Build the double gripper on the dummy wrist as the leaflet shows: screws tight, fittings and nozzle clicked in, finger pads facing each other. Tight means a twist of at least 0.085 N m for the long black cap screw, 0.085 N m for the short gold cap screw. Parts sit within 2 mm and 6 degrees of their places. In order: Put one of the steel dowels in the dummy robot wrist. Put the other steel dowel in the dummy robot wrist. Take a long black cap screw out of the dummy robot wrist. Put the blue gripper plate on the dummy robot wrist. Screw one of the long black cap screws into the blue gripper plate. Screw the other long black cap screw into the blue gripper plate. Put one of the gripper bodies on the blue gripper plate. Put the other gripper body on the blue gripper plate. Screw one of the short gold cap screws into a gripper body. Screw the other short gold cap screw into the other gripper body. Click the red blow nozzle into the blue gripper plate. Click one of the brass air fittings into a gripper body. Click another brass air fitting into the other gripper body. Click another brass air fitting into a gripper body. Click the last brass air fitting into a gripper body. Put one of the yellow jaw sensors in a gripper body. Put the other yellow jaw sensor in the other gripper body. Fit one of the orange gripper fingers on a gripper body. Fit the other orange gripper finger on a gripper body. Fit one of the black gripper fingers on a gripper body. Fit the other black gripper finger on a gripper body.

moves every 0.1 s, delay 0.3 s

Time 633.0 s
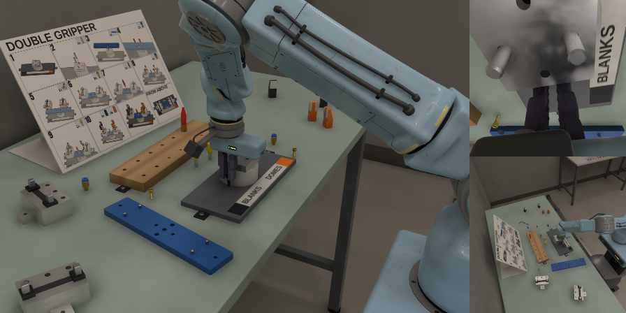C527 R499627481500600500588500453008e499528415

R488478506500497500500
R476481513500494500500
R465488520500492500500
R460497523500491500500e493521516
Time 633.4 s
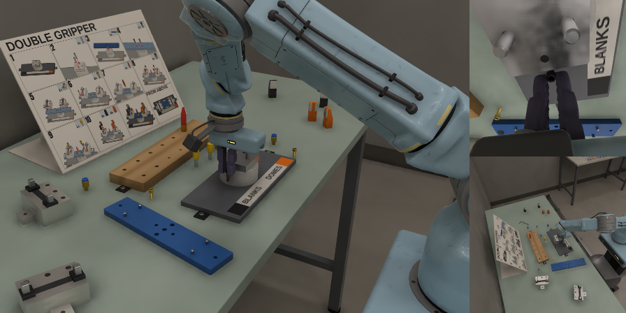C527 R498621480500600500589500454008e501524413

R462510523500491500500e490529519
R469520518500492500500
R482525510
R495524503500499501500
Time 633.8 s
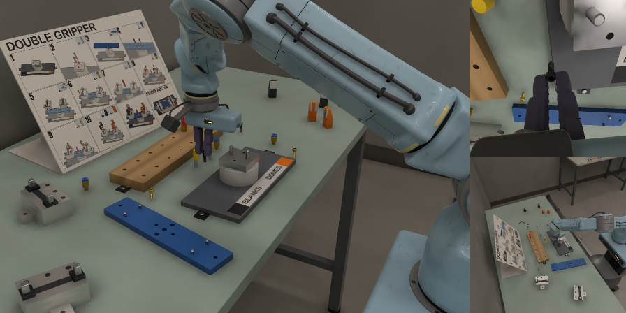C527 R482618489501600500594500465008e498532419

R500515500
hold
hold
hold
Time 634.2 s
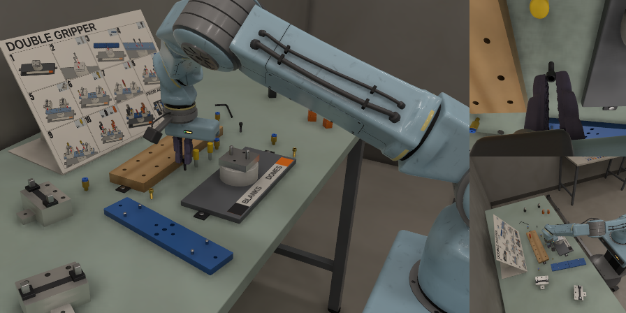C527 R476627493500600500596500471008e496539424

R500503500
R500506500
R500507500500500501500
R500507500
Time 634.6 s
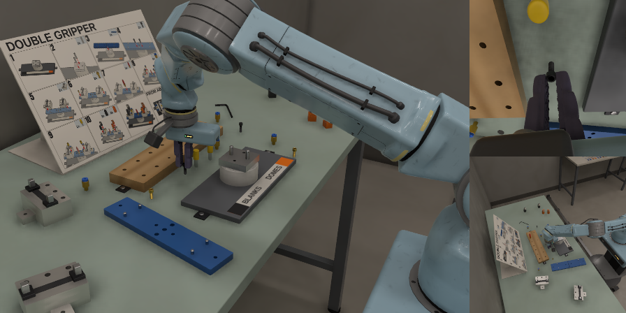C527 R476628493500600500596500471008e496540424

hold
hold
R500501499500500500514
R500501499500500500507
